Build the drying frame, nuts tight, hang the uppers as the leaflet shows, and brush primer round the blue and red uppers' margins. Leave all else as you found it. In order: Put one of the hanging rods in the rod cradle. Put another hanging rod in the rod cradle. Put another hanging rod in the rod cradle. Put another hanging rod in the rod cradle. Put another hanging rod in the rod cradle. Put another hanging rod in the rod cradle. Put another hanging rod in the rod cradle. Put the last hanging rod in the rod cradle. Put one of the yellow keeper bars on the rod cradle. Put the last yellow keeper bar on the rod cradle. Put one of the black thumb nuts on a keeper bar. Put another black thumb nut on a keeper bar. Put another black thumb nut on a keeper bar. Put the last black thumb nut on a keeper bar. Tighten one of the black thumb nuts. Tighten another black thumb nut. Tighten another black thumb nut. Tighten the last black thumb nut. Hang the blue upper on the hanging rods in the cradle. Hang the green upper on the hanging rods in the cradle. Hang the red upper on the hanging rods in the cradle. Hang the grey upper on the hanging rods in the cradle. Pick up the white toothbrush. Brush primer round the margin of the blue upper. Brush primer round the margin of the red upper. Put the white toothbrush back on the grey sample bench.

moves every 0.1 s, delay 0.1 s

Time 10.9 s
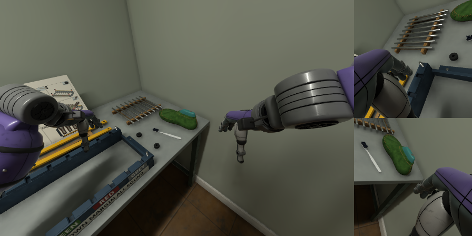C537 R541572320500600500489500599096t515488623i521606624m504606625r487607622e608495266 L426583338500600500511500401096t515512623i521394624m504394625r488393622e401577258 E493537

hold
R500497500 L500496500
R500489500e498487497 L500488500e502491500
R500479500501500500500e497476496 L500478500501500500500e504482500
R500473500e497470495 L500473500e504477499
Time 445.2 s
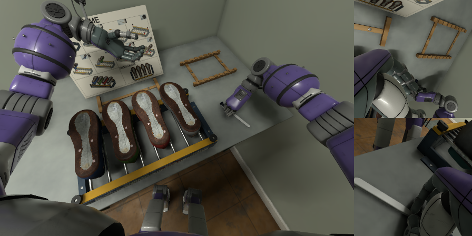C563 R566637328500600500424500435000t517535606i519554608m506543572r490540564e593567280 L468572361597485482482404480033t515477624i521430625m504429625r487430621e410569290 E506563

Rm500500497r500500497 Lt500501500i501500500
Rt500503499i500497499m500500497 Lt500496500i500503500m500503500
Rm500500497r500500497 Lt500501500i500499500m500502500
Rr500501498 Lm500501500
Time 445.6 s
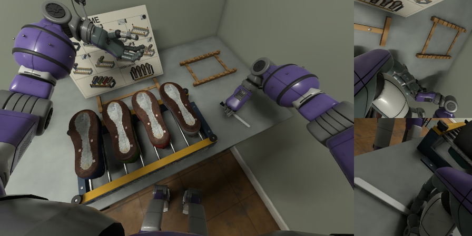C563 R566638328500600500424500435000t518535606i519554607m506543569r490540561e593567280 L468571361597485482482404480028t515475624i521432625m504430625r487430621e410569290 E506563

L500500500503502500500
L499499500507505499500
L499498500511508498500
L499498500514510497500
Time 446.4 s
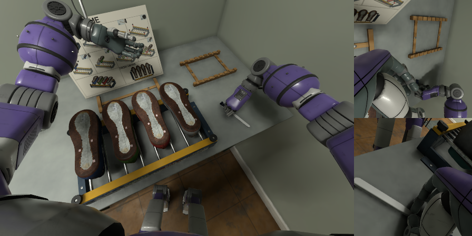C563 R566637328500600500424500435000t518535606i519554608m506543567r490541559e593567280 L467570360590489459470415457029t515475624i521431625m504431625r487430621e413567294 E506563

R499493500 L499498500515510497500
R497478501502498500500 L499497499515510498500
R491470502505495499500 L499496499516511498500
R482471502509490498500 L500497498516511497500
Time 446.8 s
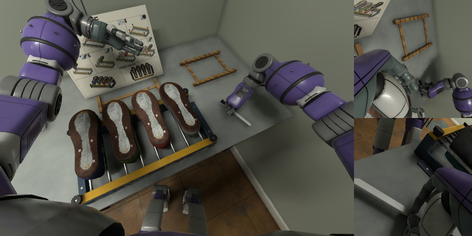C563 R565631329500600503426502433000t518535606i519554608m506543567r490541559e595566279 L466569359582498443459428444029t515475624i521431625m504431625r487430621e416565297 E506563

R476476502512487498500 L499497499516510497500
R475479503513486498500 L499497499515510497500
R476480503513486497500 L499497499515511497500
R475481503513486497500 L500496498516511497500
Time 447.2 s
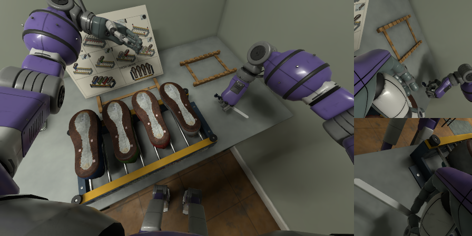C563 R555621330502598521440518422000t518535606i519554608m506543567r490541559e598563278 L465569358573508432447444437029t515475624i521431625m504431625r487430621e419562301 E506563

R475482502512486498500 L500496498516510498500
R475481503513485498500 L500497498516510498500
R476481503513486498500e498492507 L500497498516511497500
R476482503512486498500 L501496498516511497500
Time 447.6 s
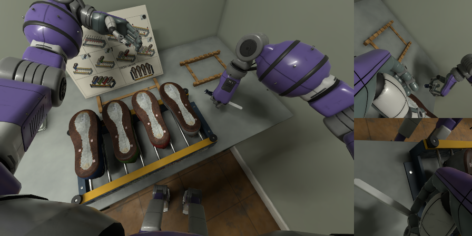C563 R544613332499592539458535416000t518535606i519554608m506543567r490541559e597561280 L465568357562523425435462434029t515475624i521431625m504431625r487430621e422558304 E506563

R476481503513486498500 L501496499516510498500
R476482503513486498500 L501496498516510498500
R476482503513486498500 L501496498516510497500
R476483504513486498500 L502496498516510497500e498493502
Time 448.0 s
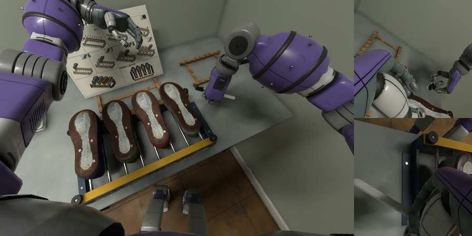C563 R533605334492583555477553418000t518535606i519554608m506543567r490541559e595558283 L465567356551539424424480439029t515475624i521431625m504431625r487430621e424556306 E506563

R477484504513486498500 L502496498516509498500e496493501
R477485504513486497500 L502496498516509498500e498496500
R476485504513486497500 L503495498517509497500
R477487503512486498500 L503497498516509497500
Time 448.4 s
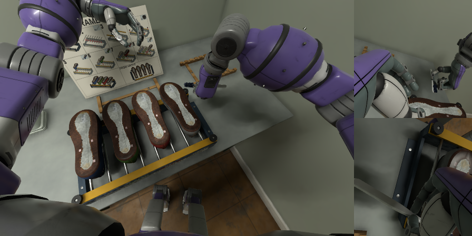C563 R523598337483571568496568427000t518535606i519554608m506543567r490541559e592556287 L465566355543555428415497447029t515475624i521431625m504431625r487430621e423553307 E506563

R476486504513486498500 L504496498517509497500e495496499
R477488504513486498500 L504496498516509498500e494496499
R476489504513486498500 L503496497516509498500e496498499
R477490505513486497500 L503497497516509498500e498502499
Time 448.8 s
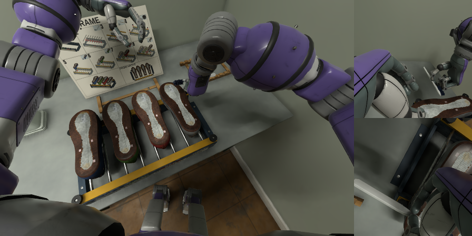C563 R512592339470559575513581442000t518535606i519554608m506543567r490541559e588555291 L467565355536571439409512461029t515475624i521431625m504431625r487430621e422552306 E506563

R477489505514486497500 L503496498517509497500
R477492504513486498500t501502500i501496498m500501499 L503498497516509497500
R477491505513486498500 L503496497516509497500
R477492505513486498500 L503496497517509498500
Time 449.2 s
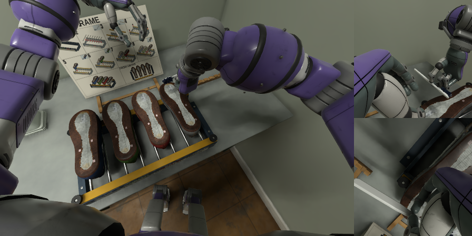C563 R502587341455545578526589463000t518535606i519554608m506544567r490541559e583554294 L468564354531583453405524478029t515475624i521431625m504431625r487430621e421553306 E506563

R478493505513486498500 L503497497516509498500e494499497
R478493505513486498500 L503497497516509497500e491497497
R477492505513486497500 L503497497516509497500
R477492505513486497500 L503497497516509498500
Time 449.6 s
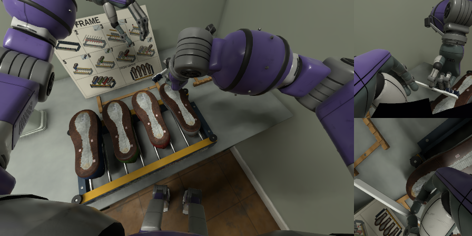C563 R491583343441532574535593488000t518535607i519553608m506544566r490541559e580553296 L469562354530591471405530498029t515475624i521431625m504431625r487430621e419553304 E506563

R478492506513486498500 L503497497516509498500
R477493506513486498500 L503498497516509497500
R477492506513486498500 L502498497516509497500
R478492506513486498500 L502498497516509497500
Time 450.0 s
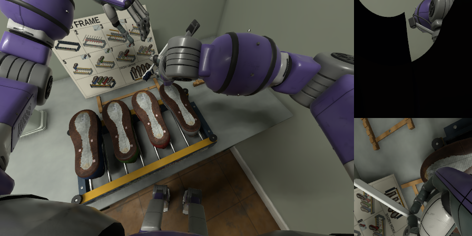C563 R481579345427521565538591513000t518535607i519553608m506544566r490541559e576551298 L470562353530595490407532518029t515475624i521431625m504431625r487430621e417555303 E506563

R478492506512487498500 L503498497517510498500
R481494505510489498500 L502498497516509498500
R486495504508491498500e496491504 L502498497517509497500
Re499492503 L502498497516509497500
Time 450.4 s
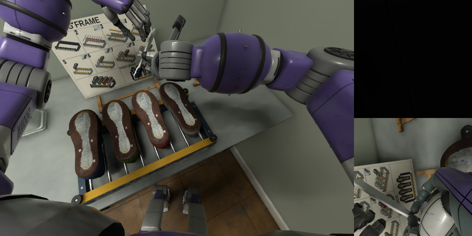C563 R471576347417513554537586535000t518535607i519553608m506544566r490541559e573550300 L471561352534594509412528538029t515475624i521431625m504431625r487430621e415557301 E506563

L503498497515509498500
L502499497513508498500
L501499498510505498500e495501496
hold
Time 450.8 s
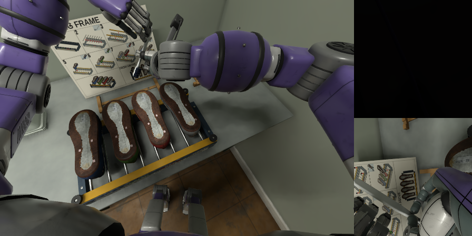C563 R471576348416513552536585538000t518535607i519553608m506544566r490541559e572548300 L473560352539589525419521554029t515475624i521431625m504431625r487430621e414559299 E506563

hold
hold
hold
L503508501501501500500
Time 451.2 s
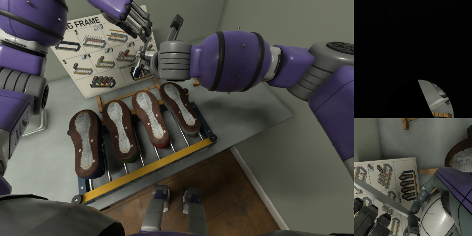C563 R471576348416513552536585538000t518535607i519553608m506544566r490541559e572548300 L473560352540588526419520555029t515475624i521431625m504431625r487430621e413559298 E506563

L507517503503501500500
Rt500503498i500498498 L508520505
L507516506
L504510503
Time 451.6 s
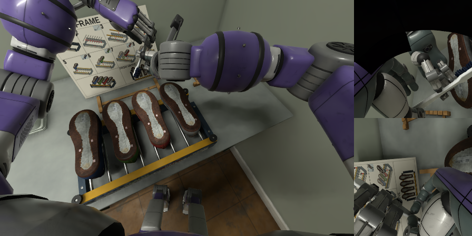C563 R471576348416513552536585538000t518535607i519553607m506544566r490541559e572548300 L475566353540587528420519556029t515475624i521431625m504431625r487430621e414561298 E506563

L502504501
hold
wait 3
Lt500496500i500505500m500505500r500505500
hold
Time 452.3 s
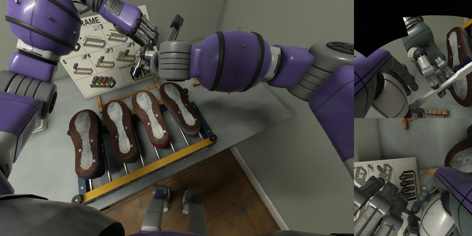C563 R471576348416513552536585538000t518535606i519554607m506544566r490541559e572548300 L476568354540587528419519556029t515475624i521431625m504431625r487430621e415562298 E506563

Lt500496500i500505500r500505500
Lt500496500i500505500m500505500r500505500
Lt500496500i500505500m500505500r500505500
Li500505500m500505500r500505500
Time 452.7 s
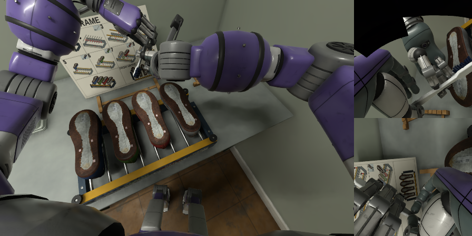C563 R471576348416513552536585538000t518535606i519554607m506544566r490541559e572548300 L476568354540587528419519556018t515470624i521438625m504437625r487437622e415562298 E506563

Lt500496500i500505500m500505500r500505500
Lt500496500i500505500m500505500r500505500
Lt500496500i500505500m500505500r500505500
Lt500496500i500506500m500505500r500505500
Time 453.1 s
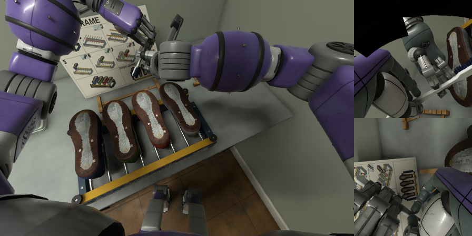C563 R471576348416513552536585538000t518535606i519554607m506544566r490541559e572548300 L476568354540587528419519556007t515466624i521444626m504444625r487443622e415562298 E506563

Lt500495500i500505500m500505500r500505500
Lt501493498i500504498m500502499r500506500
Lt502477490i499511494m501505496r500504500
Lt505464481i499518490m501508494r501506497
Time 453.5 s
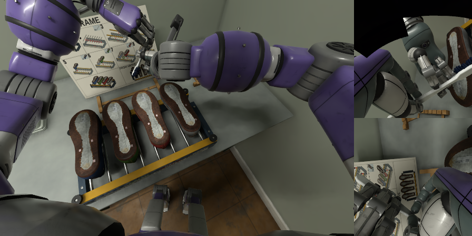C563 R471576348416513552536585538000t518535606i519554607m506544566r490541559e573548300 L476568354540587528419519556002t515465625i521448625m504447625r487448622e415562298 E506563

Lt505462479i499520490m501509495r501507496
Lt505462479m500510495r502508496
R499500500 Lt505463480i500521490r501507497
Li500521489
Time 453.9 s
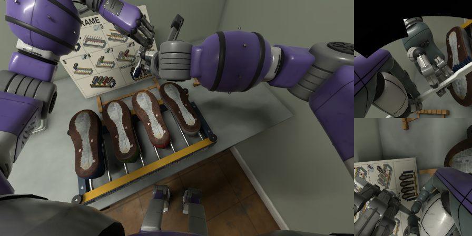C563 R471576348416513552536585538000t518535606i519554607m506544566r490541559e573548300 L476568354540587528420518556000t515462624i519448625m503448624r487448622e415562298 E506563

Lm502509496r501506497
hold
hold
Rt500502500i500499500
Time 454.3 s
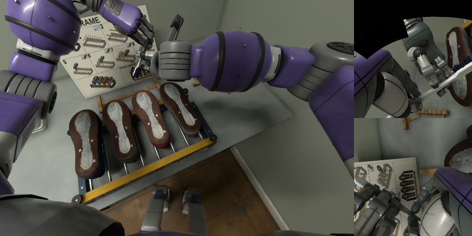C563 R471576348416513552536585538000t518535606i519554607m506544566r490541559e573548300 L476568354540587528420518556000t515463624i521448625m504448624r487449622e415562298 E506563

Rt499500500i500499500
Rt500499500i500501500
Rt500498500i500502500
Rt501497501i500503500
Rt500496500i499503500
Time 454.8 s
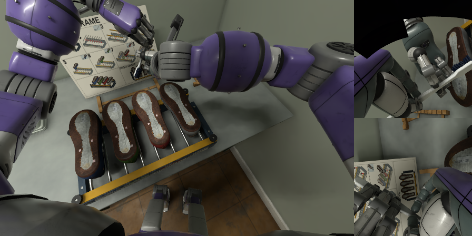C563 R471576348416513552536585538001t518533606i519555607m506544566r490541559e573548300 L476568354540587528420519556000t516462624i521448625m505448624r487450621e415562298 E506563

Rt500492501i499510500m500499503r500499503
Rt499495501m500500502r500499504
Rt499498500i499508501m500500502r500499505
Rm500500505r500500504
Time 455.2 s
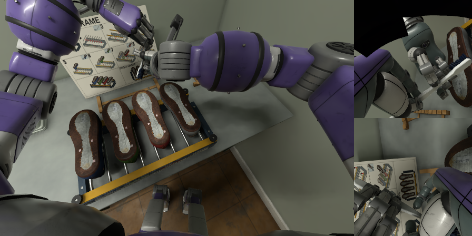C563 R471576348416513552536585538013t518526607i518564607m506544568r490540562e572548300 L476568354540587528420519556000t517462624i521447625m505449624r487451621e415562298 E506563

Rm500500505
Rm500500505
R505499497r500500501 Lt502464480
R514498491
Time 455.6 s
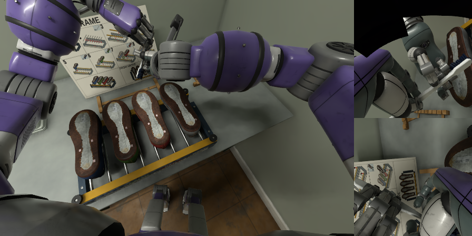C563 R471576348416513552536585538013t517527607i517567608m506544574r490540566e572548300 L476568354540587528419519556000t517462624i521447625m505449624r487451621e415562298 E506563

R521497488
R523497487
R517497490
R507499495
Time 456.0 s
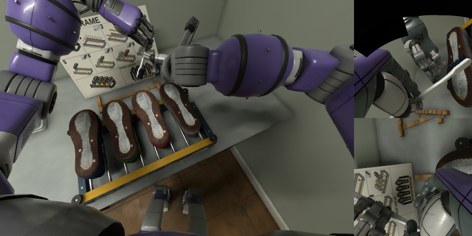C563 R479575343416513552536585537013t517527607i517567608m506544574r490540566e580547298 L476568354540587528419519556000t517462624i521447625m505449624r487451621e415562298 E506563

hold
R499500500
hold
hold
B499502500
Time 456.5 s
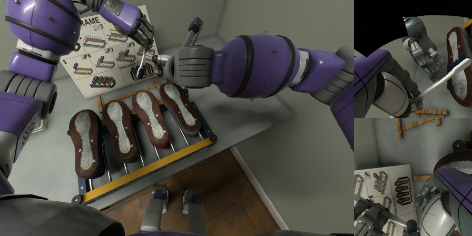C563 R480574342416513552536585538013t517527607i517567608m506544574r490540566e582547297 L476568354540587528419519556000t517462624i521447625m505449624r487451621e415562298 E506563

B495506500
B489512500
B483519500
B478525500
